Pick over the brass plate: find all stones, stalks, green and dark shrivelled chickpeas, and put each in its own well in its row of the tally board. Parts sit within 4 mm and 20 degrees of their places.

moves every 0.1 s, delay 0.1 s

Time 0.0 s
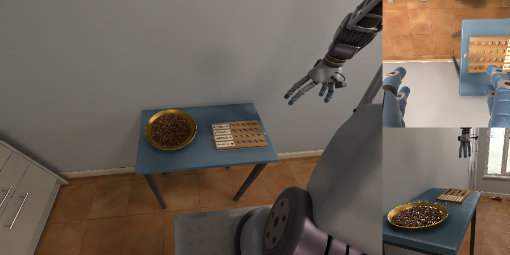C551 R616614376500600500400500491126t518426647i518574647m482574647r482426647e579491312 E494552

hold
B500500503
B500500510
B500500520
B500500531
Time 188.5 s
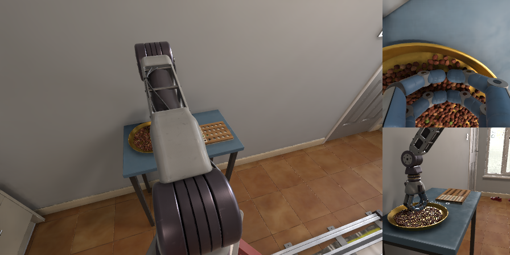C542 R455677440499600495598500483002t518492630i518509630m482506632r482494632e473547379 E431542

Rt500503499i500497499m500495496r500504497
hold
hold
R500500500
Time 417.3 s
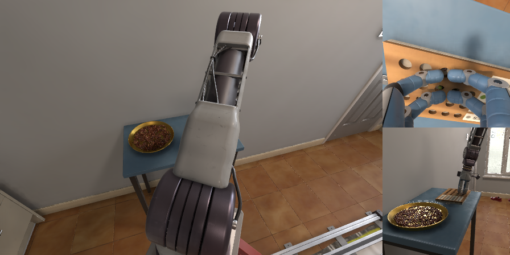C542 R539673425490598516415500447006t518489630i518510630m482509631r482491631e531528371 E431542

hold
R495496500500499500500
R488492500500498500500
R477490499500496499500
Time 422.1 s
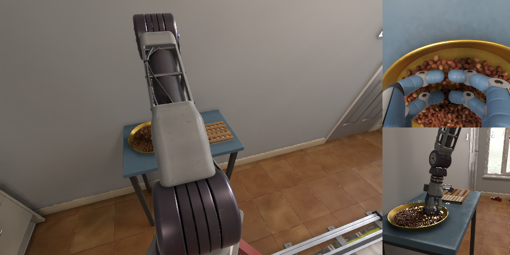C542 R458676420485598511441500419005t518490630i518511630m482511630r482489631e477529373 E431542

hold
hold
hold
hold
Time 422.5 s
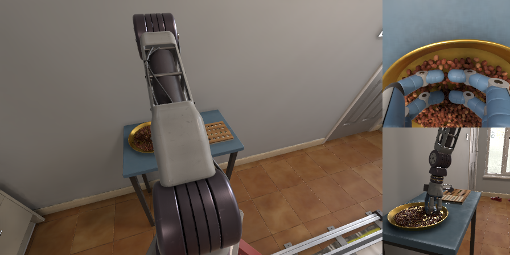C542 R458676420485598511441500419005t518490630i518511630m482511630r482489631e477529373 E431542

Rt500496503
hold
hold
hold
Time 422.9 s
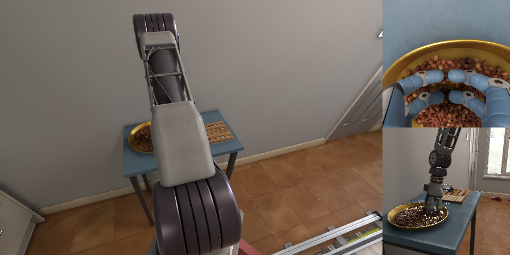C542 R458676420485598511441500419005t518490630i518511630m482511630r482489631e477529373 E431542

Ri500503503
hold
Ri500504503
Rt500496503
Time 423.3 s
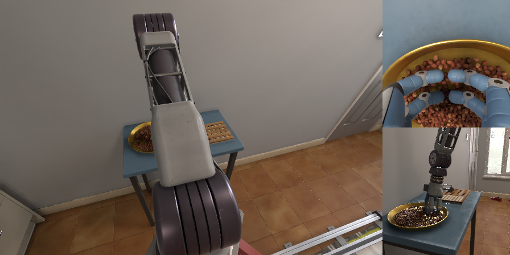C542 R458676420485598511441500419005t518489630i518511631m482511630r482489631e477529373 E431542

hold
hold
hold
hold
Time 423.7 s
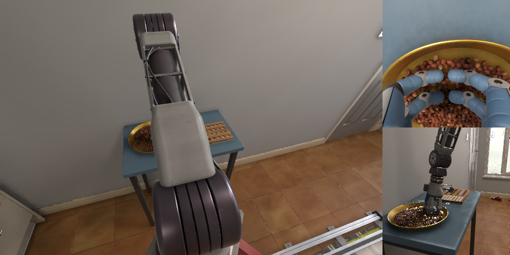C542 R458676420485598511441500419006t518489630i518511631m482511630r482489631e477529373 E431542

hold
hold
hold
hold
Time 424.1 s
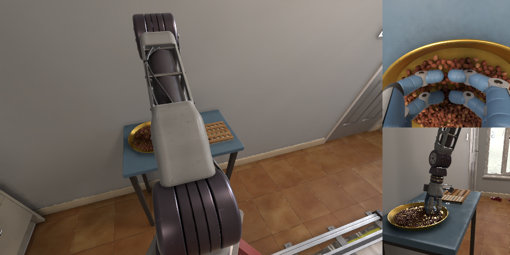C542 R458676420485598511441500419006t518489630i518511631m482511630r482489631e477529373 E431542

hold
Ri500505503
hold
R500503500
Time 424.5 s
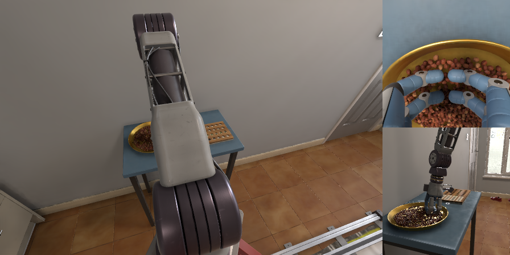C542 R458676420485598511441500419006t518489630i518511631m482511630r482489631e477529373 E431542

R500500500
R500496500
R499493502
R497492504i500501500
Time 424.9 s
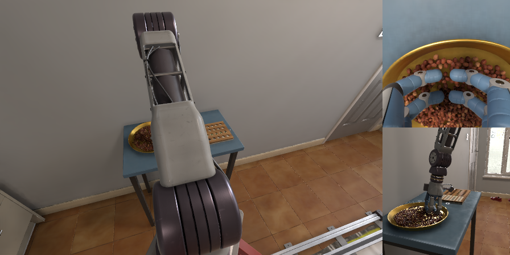C542 R458675420485598511441500419012t518486633i518514633m482511630r482489631e477528373 E431542

R496493505t500502498i500498498
R497495505t500503498i500496498
Rt500503498
Rt500502499i500498499
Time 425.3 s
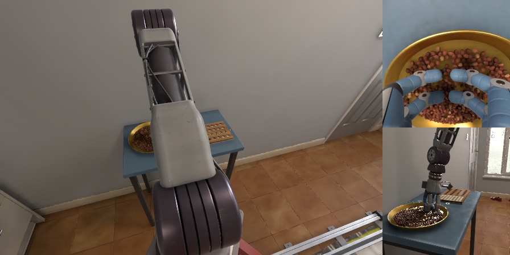C542 R457672422485598511441500419010t518487632i518513632m482511630r482489631e477527372 E431542

Ri500499499
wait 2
R500504501
R500509502499500500500
R500510501
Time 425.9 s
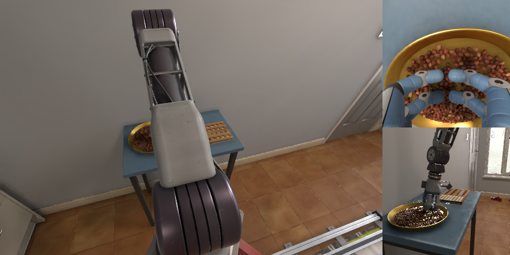C542 R457673422485598511441500419006t518489631i518511631m482511630r482489631e477527372 E431542

R500508500
R499505500
R499504500
hold
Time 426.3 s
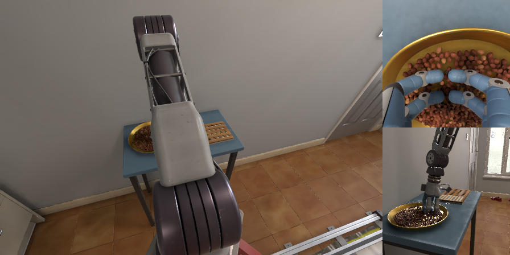C542 R457676423485598510441499419006t518489630i518511630m482511630r482489631e477530374 E431542

hold
Rt500499501
Ri500501501
hold
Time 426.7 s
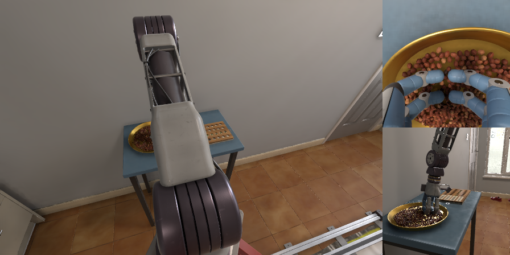C542 R457676423485598510441499419005t518490630i518511630m482511630r482489631e477530374 E431542

hold
Ri500501502
Rt500498502
R501501499
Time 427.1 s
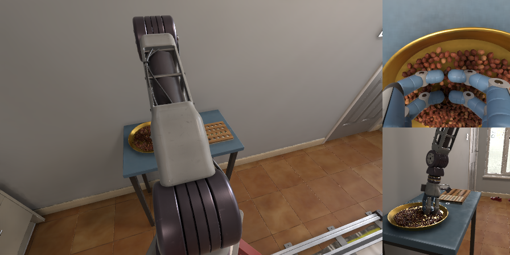C542 R457676423485598510441499419005t518490630i518511630m482511630r482489631e477530374 E431542

R501500499
R501500499
R501501499
R501502499i500501501
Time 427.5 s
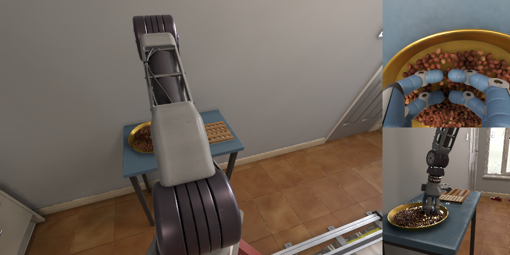C542 R457676422485598510441499419006t518489631i518511631m482511630r482489631e477530373 E431542

R501503500
hold
hold
hold
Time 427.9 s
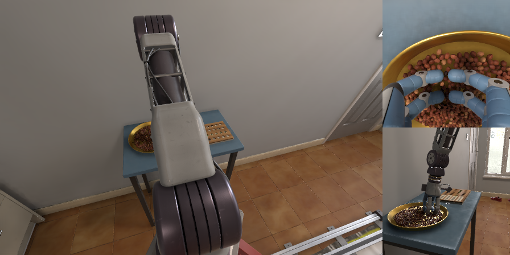C542 R457676422485598510441499419006t518489631i518511631m482511630r482489631e477530374 E431542

hold
hold
Ri500502501
Rt500502501i500498500m500498500r500503500
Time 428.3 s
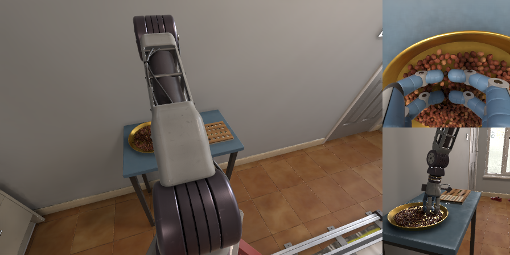C542 R457676422485598510441499419006t518489631i518511631m482511630r482489631e477530374 E431542

Rt500505500i500495500m500495500r500505500
Rr500505500
Rt500499500i500501500m500495500r500505500
Ri500501500m500495500r500505500
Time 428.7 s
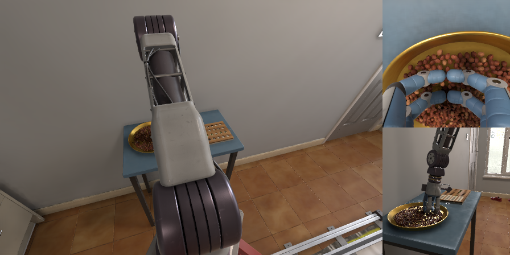C542 R457676422485598510441499419001t518492630i518509630m482508631r482492631e477530374 E431542

Rm500495500r500506500
Rm500494500r500506499
Rt500501500i500499499m500497497r500504497
Rt500503499i500495498m500493495r500507495
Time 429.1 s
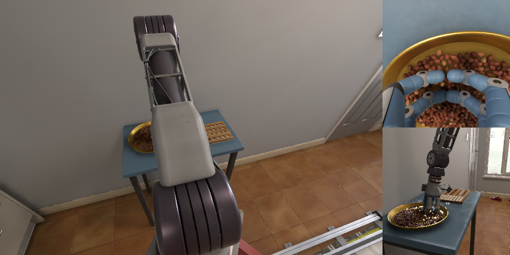C542 R457676422485598510441499419003t518491630i518509630m482506632r482494633e477530374 E431542

Rr500508494
Rt500503499r500507495
Ri500495498m500492495
hold
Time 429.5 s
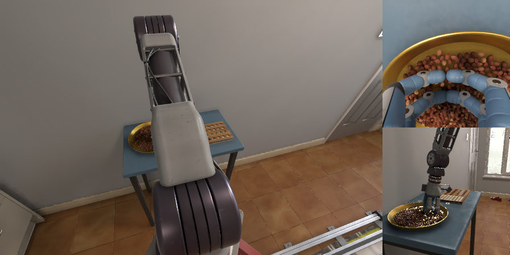C542 R457676422485598510441499419000t518492629i518508629m482506631r482495632e477530374 E431542

hold
R500498499
R500495499
R500492500
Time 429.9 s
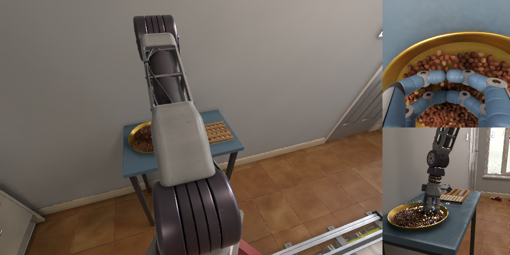C542 R457676422485598510441499419000t518492630i518508630m482506631r482495631e477530373 E431542

R500489501
R500488500
R500489499
R499492500
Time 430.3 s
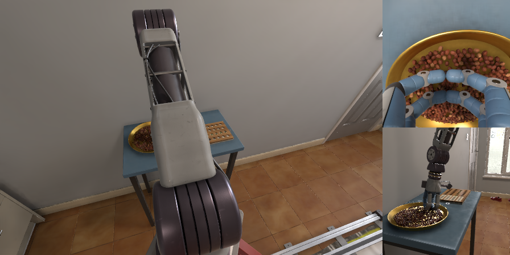C542 R457672422485598511441499419000t518492630i518508630m482506631r482494631e478526372 E431542

hold
hold
hold
R508498501500501500500
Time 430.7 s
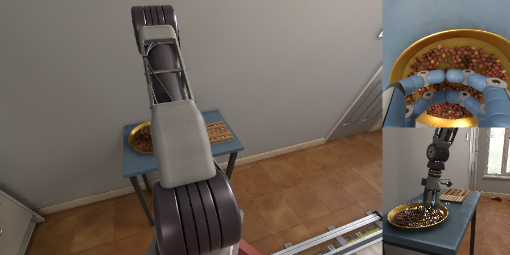C542 R457670422484598510441499419000t518492630i518508630m482506631r482494631e478525371 E431542

R518495501500503500500
R529493502500505500500
R538494503500507500500
R546495504500508500500
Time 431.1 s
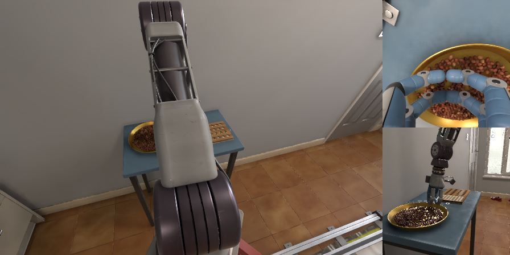C542 R464668423485598511438499422000t518492630i518508630m482506631r482494631e483523371 E431542

R551496503500508500500
R553497503500508499500
R553498504500508499500
R552500504500508500500
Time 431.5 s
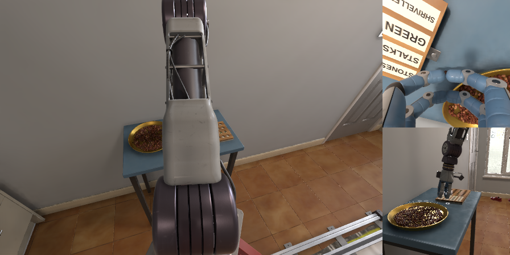C542 R489666424487598513427500431000t518492630i518508630m482506631r482494631e496520371 E431542

R553500503500508500500
R553501503500507499500
R553502503501507499500
R553503503500508499500
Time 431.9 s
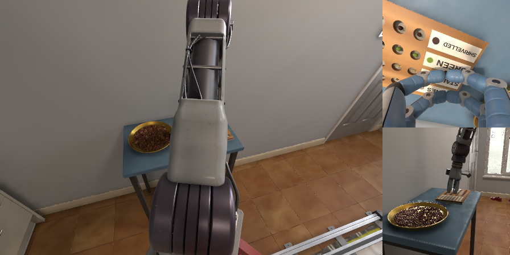C542 R512666426488598515420500440000t518492630i518508630m482506631r482494631e511521371 E431542

R553504503500508500500
R551506503500508500500
R548508503500508499500
R539510503500506499500
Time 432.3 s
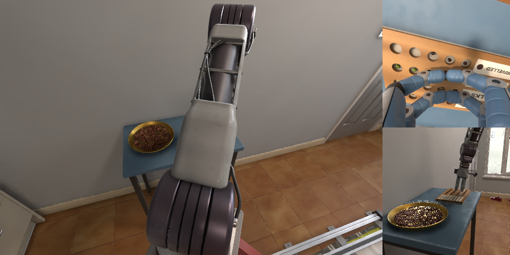C542 R535668427490598516413500450000t518492630i518508630m482506631r482494631e526524371 E431542

R529511502500505500500
R517509501
R508506500500502499500
R503503500
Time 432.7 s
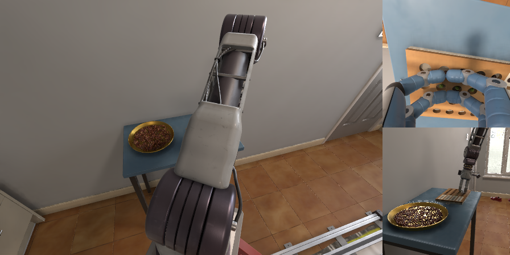C542 R546672427491598517410499455000t518492630i518508630m482506631r482494631e534529371 E431542

hold
hold
hold
Rt500501499i500498499m500496498r500504498
Rt500499500i500499500m500499500r500501500
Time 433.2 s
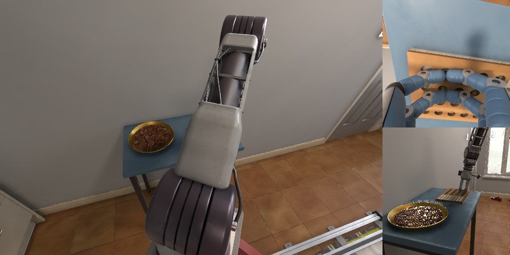C542 R546673427492598517410500456000t518492630i518508630m482506631r482494631e534530371 E431542

Ri500501500m500501500r500499500
Rt500499500
Rt500499500i500502500m500501499r500499499
Rt500497500i500503500m500504499r500496499
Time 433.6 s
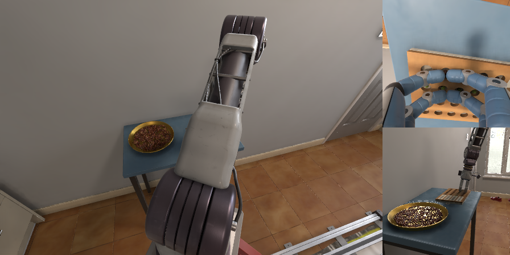C542 R546673427492598517410500456002t518491630i518508630m482507632r482493632e534530371 E431542

Rt500498500i500502500r500496499
Rt500500501
hold
hold
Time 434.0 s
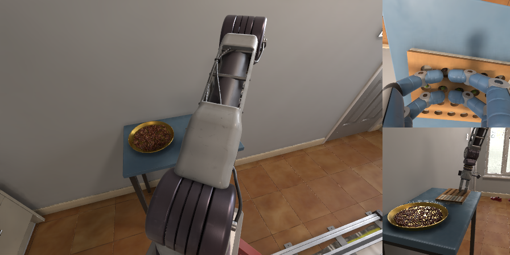C542 R546673427492598517410500456006t518489630i518511630m482511631r482489631e534530371 E431542

R494497499500502500500
R488493498500504500500t500499500
R478491497501506500500
R469491495500509501500
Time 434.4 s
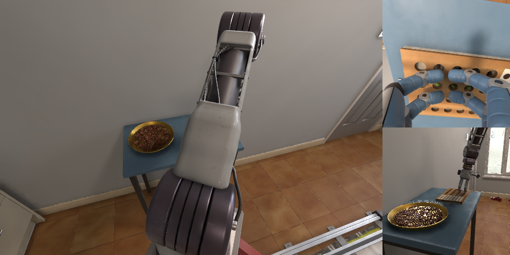C542 R543671427493598517408501460006t518489631i518511630m482511631r482489631e532528371 E431542

R459492494500510501500
R454493493500509500500
R450495492500509500500
R450496491500510500500
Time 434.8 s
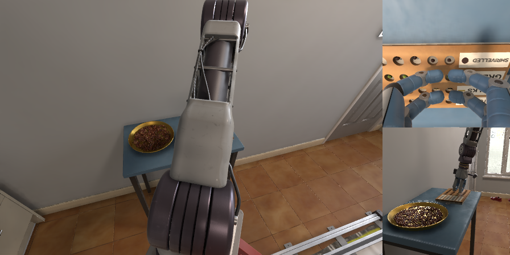C542 R524667424495598519404500473006t518489631i518511630m482511631r482489631e521522370 E431542

R450497492500510500500
R450497492500510501500
R450498492500510501500
R450498492500510500500
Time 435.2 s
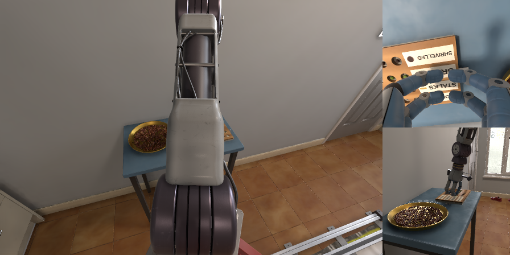C542 R503666421498598519401500488006t518489631i518511630m482511631r482489631e505518370 E431542

R449499492499510500500
R450500492500510501500
R450501492500510501500
R450501491500510500500
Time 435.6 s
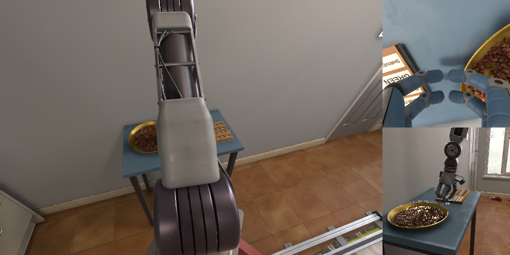C542 R481666417500598519400500503006t518489631i518511630m482511631r482489631e488517368 E431542

R450502491500510500500
R450503491500510501500
R450503491500510501500
R451504491500510500500
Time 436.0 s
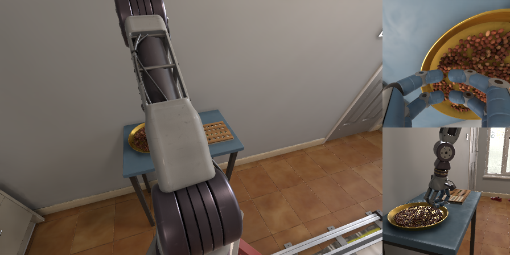C542 R459667414503598519402500518006t518489631i518511630m482511631r482489631e472518365 E431542

R456505491500509500500
R463506493500506500500
R473505496500504501500
R482506497
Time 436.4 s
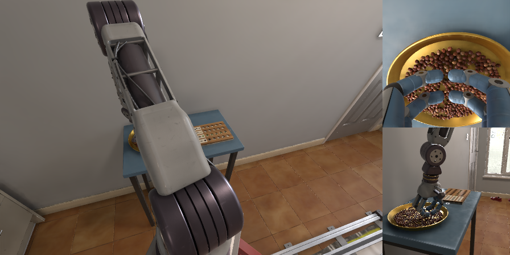C542 R441669411506598518404500529006t518489631i518511630m482511631r482489631e458522362 E431542

R491504498
R497501499500500500500
hold
hold
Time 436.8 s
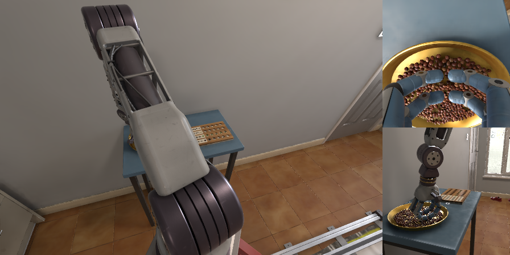C542 R437670410505598518405500530006t518489631i518511630m482511631r482489631e455524361 E431542

R501506500
R501511500
R501512500
R500510500
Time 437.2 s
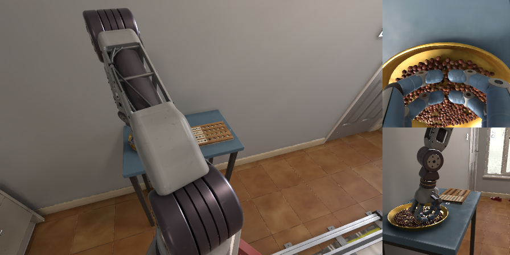C542 R437673410505598518405500530006t518489631i518511630m482511631r482489631e454526362 E431542

R500508500
R500506500
R500504500
R500504500i500500501
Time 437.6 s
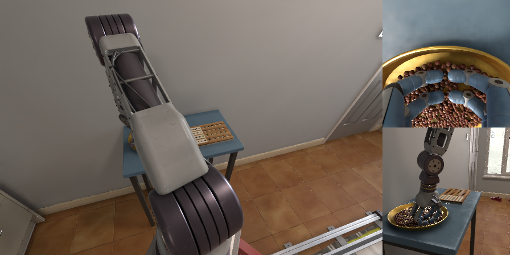C542 R437676410505598518405500530006t518489630i518511630m482511631r482489631e454528363 E431542

hold
Ri500501502
hold
Rt500499502i500502502
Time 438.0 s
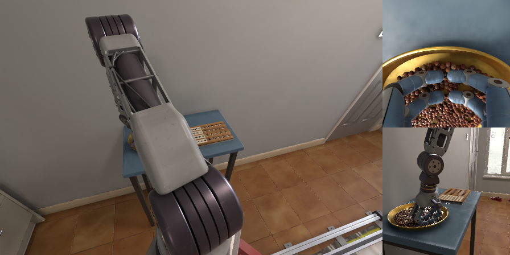C542 R437676410505598518405500530004t518490629i518510630m482511631r482489631e453529363 E431542

hold
hold
Rt500499502i500503502
Ri500502502m500499500r500501500
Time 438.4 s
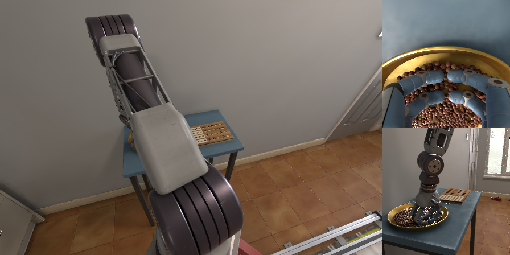C542 R437676410505598518405500530004t518490630i518510630m482511631r482489631e454529363 E431542

Rt500502501i500497501m500496500r500504500
Rt500504501i500496501m500495500r500505500
Ri500496501m500495500r500505500
Rt500498501i500501501m500495500r500505500
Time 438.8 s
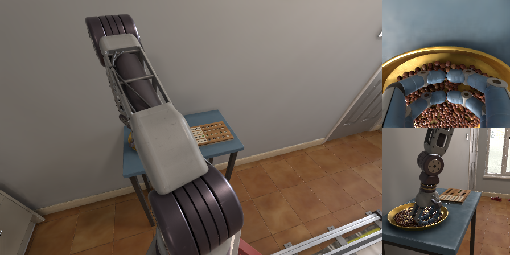C542 R437676410505598518405499530001t518492630i518509630m482508631r482492631e454529363 E431542

Ri500501500m500494499r500506499
Rm500494499r500506499
Rt500501500i500498500m500497498r500503498
Rt500503499i500495498m500494495r500506495
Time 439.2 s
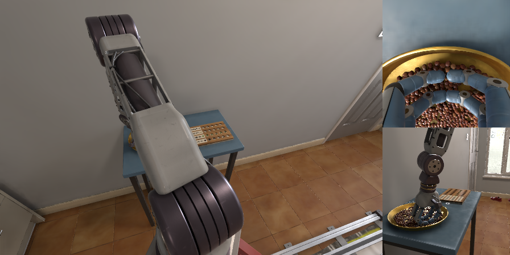C542 R437676410505598518405499530002t518491630i518509630m482506632r482494632e454529363 E431542

Ri500494498m500493495r500507495
Rt500503499
Rm500494496
hold
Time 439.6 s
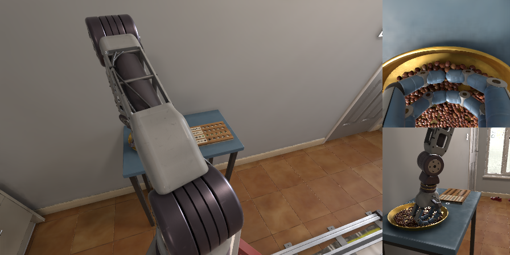C542 R437676410505598518405499530001t518491629i518508630m482506631r482494631e454529363 E431542

hold
R501499500
R501495500
R500492500
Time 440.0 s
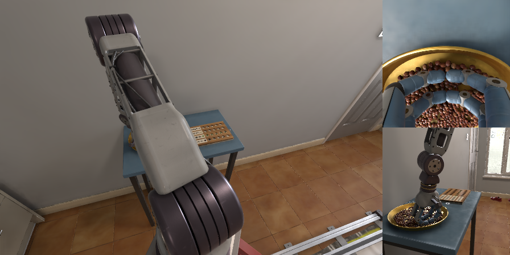C542 R437676410505598518405500530001t518491630i518508630m482506631r482494631e454528363 E431542

R500490500
R500488500
R500488500
R500492500
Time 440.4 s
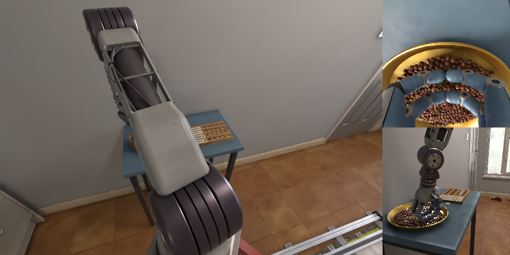C542 R437671410505598518405500530001t518491630i518508630m482506631r482494631e454525362 E431542

hold
hold
hold
R508498502
R517496503
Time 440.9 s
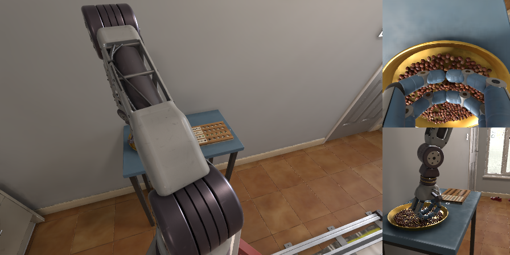C542 R438670410505598518405500530001t518491630i518508630m482506631r482494631e455523361 E431542

R528495505
R536495507
R545495508
R549496509
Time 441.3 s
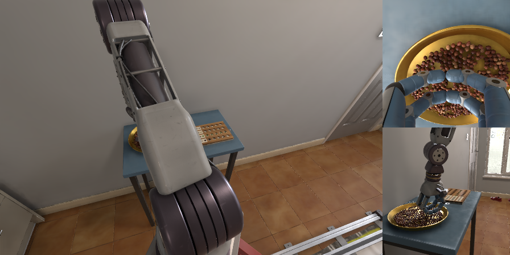C542 R449668412505598518405500530001t518491630i518508630m482506631r482494631e463521363 E431542

R551497509
R551498509500500499500
R551498509
R550498509
